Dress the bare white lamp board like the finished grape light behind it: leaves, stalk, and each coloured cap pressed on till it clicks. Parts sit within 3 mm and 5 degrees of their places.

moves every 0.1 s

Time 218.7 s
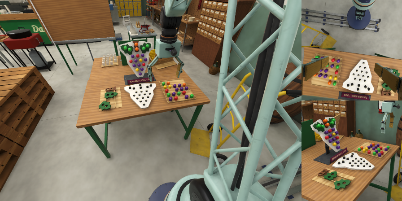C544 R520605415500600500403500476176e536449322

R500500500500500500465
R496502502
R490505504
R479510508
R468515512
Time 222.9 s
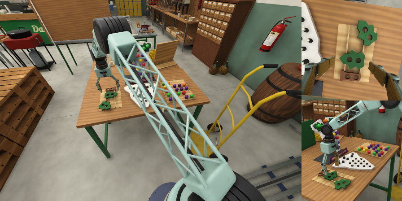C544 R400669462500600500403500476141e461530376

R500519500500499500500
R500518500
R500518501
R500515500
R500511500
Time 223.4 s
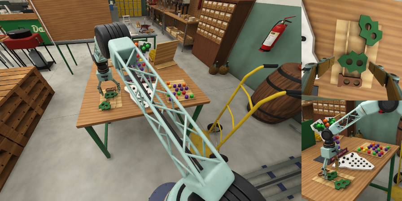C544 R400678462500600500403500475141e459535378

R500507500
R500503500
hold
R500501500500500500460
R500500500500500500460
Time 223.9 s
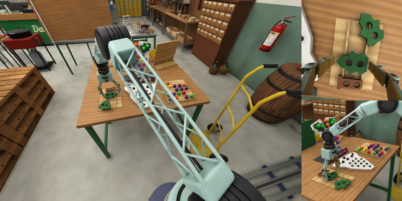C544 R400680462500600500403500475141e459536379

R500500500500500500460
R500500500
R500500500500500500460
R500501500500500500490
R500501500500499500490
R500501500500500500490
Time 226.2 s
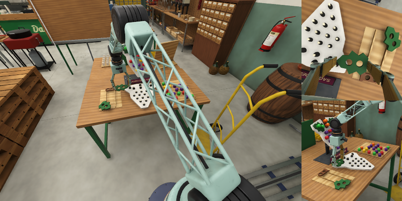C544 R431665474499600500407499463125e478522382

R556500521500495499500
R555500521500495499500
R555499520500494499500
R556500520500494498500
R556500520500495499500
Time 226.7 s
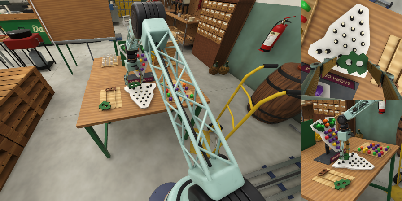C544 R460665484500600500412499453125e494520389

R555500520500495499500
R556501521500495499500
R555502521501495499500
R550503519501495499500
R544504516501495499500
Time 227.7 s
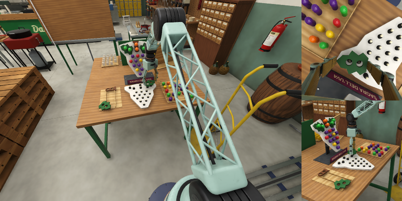C544 R495670498500600500419500441125e517525398

R499505499500500499500
hold
R500500500
hold
hold
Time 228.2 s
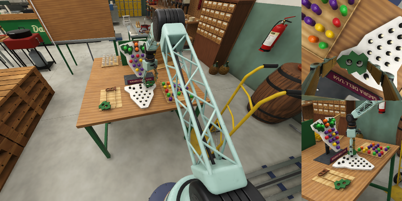C544 R495671498500600500419500441125e516526399

hold
R499506500501500501500
R498512500502500501500
R499516500
R499514500
R500512501
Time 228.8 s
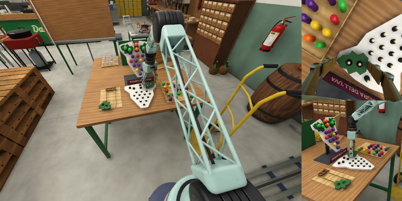C544 R495676498500600501419500441125e516528399

R500511501
R500507500
R500504500
R500502500
hold
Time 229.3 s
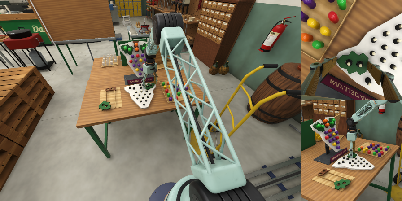C544 R495680498500600501419500442126e516530401

hold
R500502500501500501510
R500502500501500500507
R500502500500500500500
hold
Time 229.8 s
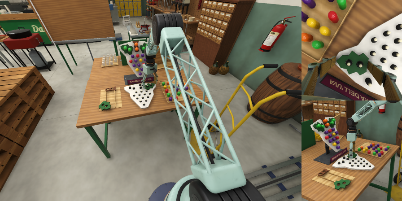C544 R495680498500600501419501441133e516530401

hold
hold
hold
R500494500
R500487500
R500478500
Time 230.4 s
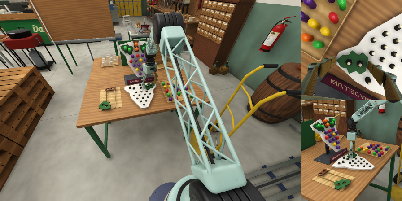C544 R495679498500600501419500442133e516529400

R499474499500500500481
R494475495500499499500
R486480489500498499500
R474484481500496498500
R465486474500495497500
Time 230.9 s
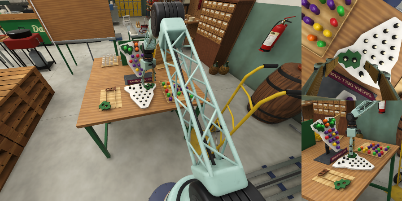C544 R489667493500600502421502439114e512519394

R456488469500495496500
R454493466500495496500
R453497465499495497500
R452499465499495498500
R452500465499495497500
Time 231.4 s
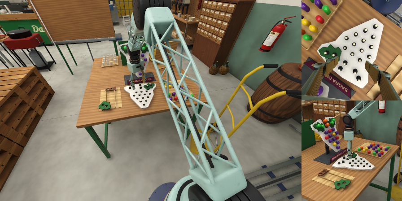C544 R466663476506600504427507432114e496510383

R452500465499495497500
R452500465499495497500
R453500465499495498500
R453500465498495498500
R452500466498495498500
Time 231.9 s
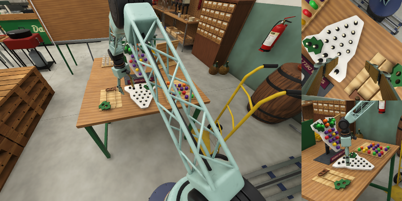C544 R444663459511599505433511427114e479507373

R452501465499495498500
R452500464499495498500
R452499465499495498500
R452500466499495497500
R453500465499495497500
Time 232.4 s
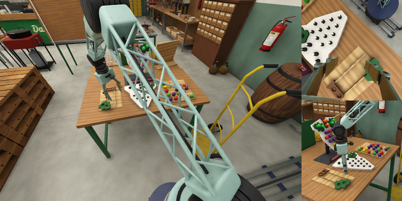C544 R416663439516599505441514420114e461508362

R453500466499495498500
R457501469498495498500
R462501472498495498500
R472501479499496498500
R483501486499497499500
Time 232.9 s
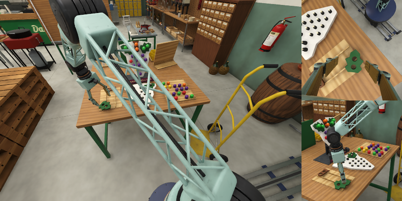C544 R396663424521598506449516415114e447512352

R493504494
R499509500
R502509501
R501506501
hold
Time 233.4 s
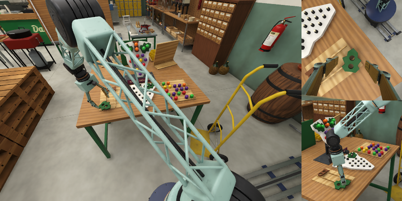C544 R394666422521598505451515414114e445514352

hold
hold
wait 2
R502506500
R503512500
R504516500
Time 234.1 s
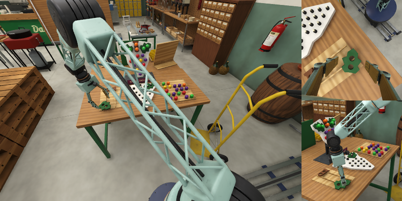C544 R395669422521598505451515414114e445515353

R503514500501500500500
R503514501
R503516501
R504515501
R503512500
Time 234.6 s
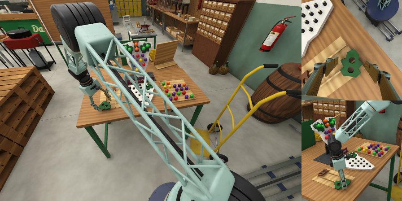C544 R396677423521598506451516415114e444519355

R502507500500500500500
hold
hold
R500499500500500500460
R500500500500500500460
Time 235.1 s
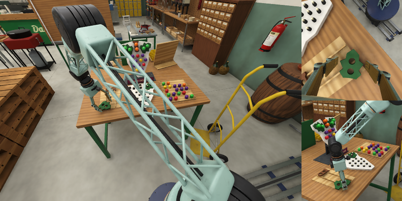C544 R397678423521598506451516415114e444520355

R500500500500500500460
R500500500500500500460
R500500500500500500490
R500500500500500500490
R500500500500500500490
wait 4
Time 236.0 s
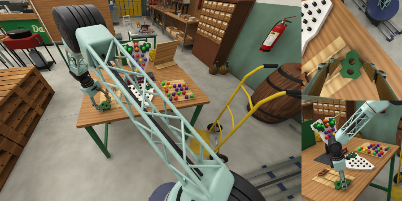C544 R397678423521598506451516415098e444520355

R499496500
R497490500
R496483499
R496479499500501500500
R499480501501505500500
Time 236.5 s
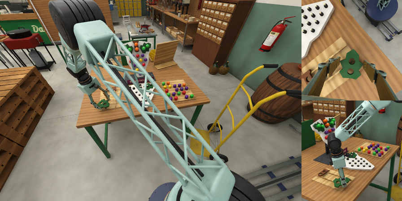C544 R395671423521598506449516415098e445516354

R502482504502509501500
R507485509502514502500
R509486513502517502500
R511491515503519502500
R512495516503519502500
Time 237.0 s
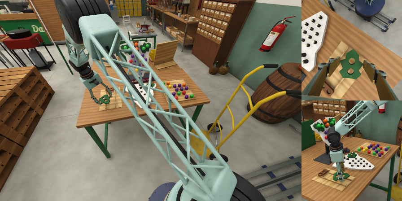C544 R399665427519598505430517431098e449512355

R512498517504519502500
R512499517504518502500
R512500516504518502500
R512500516503518503500
R512500516503519503500
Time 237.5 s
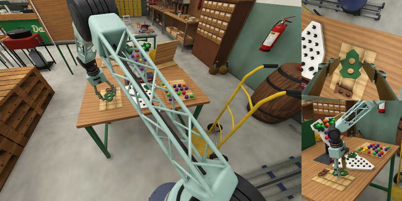C544 R406664437516599504409517463098e455513360

R513500517503519502500
R512500516503519502500
R512500516503519502500
R513500517503519502500
R512500517503518502500
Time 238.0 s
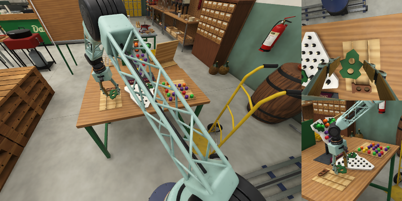C544 R412664446514599503401514498098e460514365

R512500516503518502500
R512500516503519502500
R512499516503519503500
R512500516502519503500
R513500517502519502500
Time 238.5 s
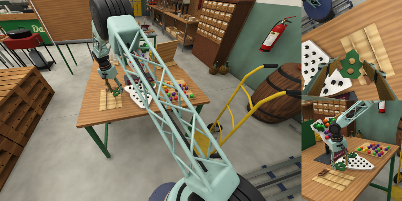C544 R418664454511599503406509533098e465515370

R512500517502519502500
R511500516502519502500
R512499516502518502500
R512500516502518502500
R512500516502519502500
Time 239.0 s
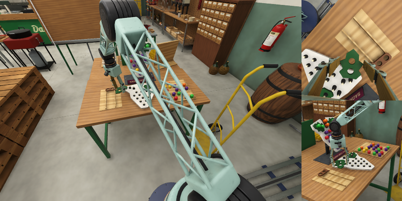C544 R425664463508600502422505563098e470517375

R513501517502519502500
R513501517502519502500
R512500516501519502500
R512499516501519502500
R512499517501519502500
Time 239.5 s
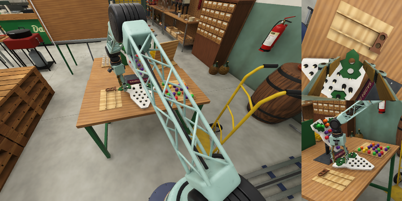C544 R431664471506600501449502586098e476520380

R512500517501519502500
R512500516501519501500
R512501516501519501500
R512500516501519502500
R512500516501519502500
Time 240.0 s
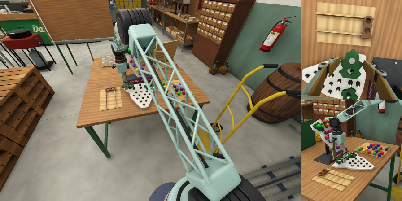C544 R437664480503600500482500598098e481524385

R512500517501519502500
R512501516501519501500
R511504515501519501500
R510505513501518502500
R507506510501515502500
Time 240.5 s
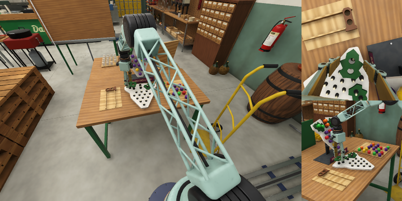C544 R443665487501600500514500599098e485529390

R504506506500511501500
R502508503500506500500
R501511501
R500509500
R500505500
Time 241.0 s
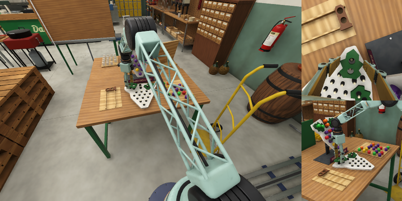C544 R444670489500600500524500597098e486532392

hold
R500500500500501500500
hold
hold
hold
R499505499
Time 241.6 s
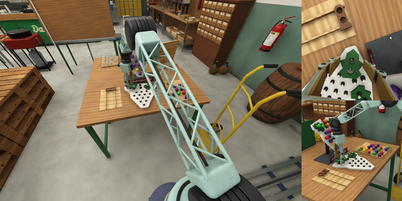C544 R444670489500600500525500597098e486532392

R498511499500501499500
R499515499
R500514499
R500512500
R500511500
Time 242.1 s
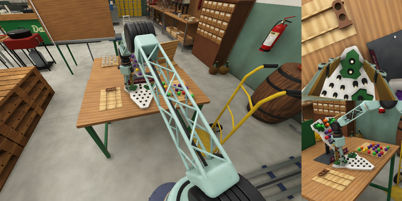C544 R443676488501600500526500597098e485536393

R500508500
R500504500
R500502500
hold
hold
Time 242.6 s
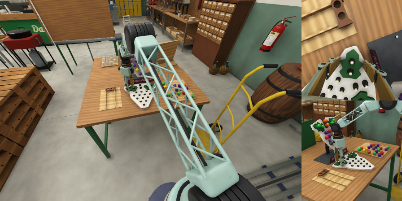C544 R443679488501600500526500597098e485537394

R500501500500500500510
R500501500500500500507
hold
hold
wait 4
R500494500
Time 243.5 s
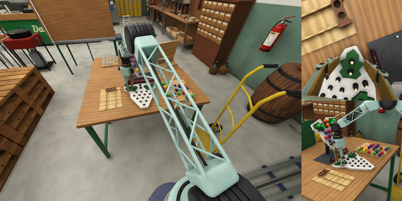C544 R443679488501600500526500597105e485537394

R500488500
R500479500
R498475500500500500469
R492474500499496500500
R483477499499492500500
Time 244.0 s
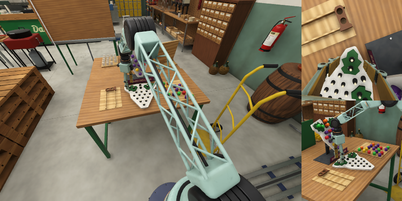C544 R442668488500600500524500597094e485532392

R468485499499487499500
R455490498499484499500
R445496498499483499500
R443500497499483500500
R446502497499483500500
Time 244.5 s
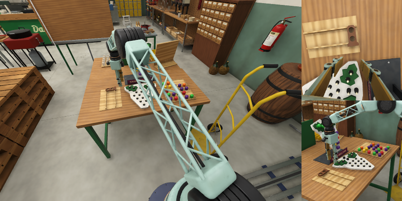C544 R423663487502600499500501600074e472543390

R452502498499483501500
R464502499499486501500
R476503500500489501500
R488506500500494501500
R496509500
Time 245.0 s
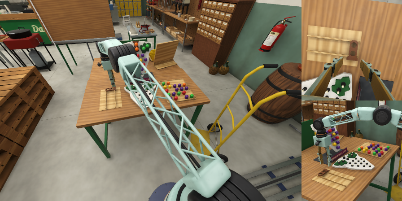C544 R403664486503600497475503597074e463559390

R500509500
R501506500
R500502500
hold
hold
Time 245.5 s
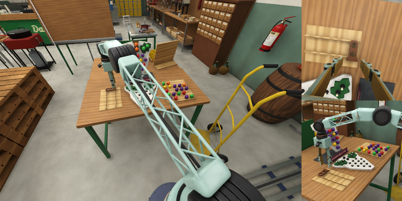C544 R403667486502600497475503597074e463559390

hold
hold
R500510500500499501500
R500519500
R500523500
R499519500501500501500
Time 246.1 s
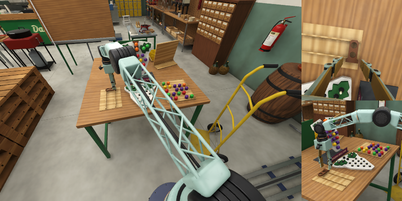C544 R403673486501600497474503597074e463562391

R499514500501500501500
R500511500
R500507500
R500503500
hold
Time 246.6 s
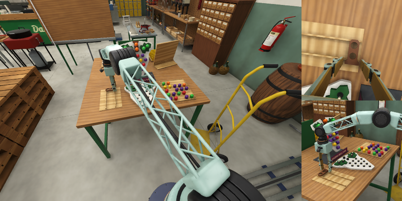C544 R403678486500600498474502597074e463563391

R500500500500500500460
R500499500500500500460
R500500500500500500460
R500501500500500500460
R500500500500500500460
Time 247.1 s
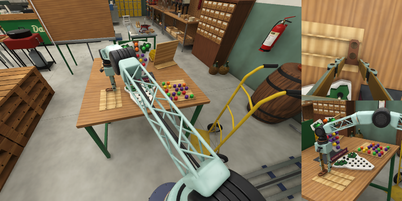C544 R403678486500600498474502597059e463563391

R500500500500500500490
R500500500500500500490
R500500500500500500490
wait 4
R500495501
R500490501
R500482500
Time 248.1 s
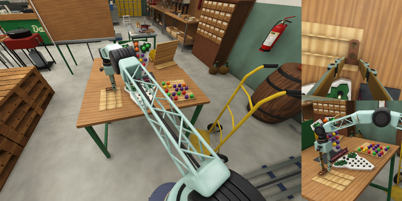C544 R403675486500600498474502597059e463562391

R501479500500499500500
R505479499500495500500
R511482499500490500500
R519484499499485500500
R527486499499482500500
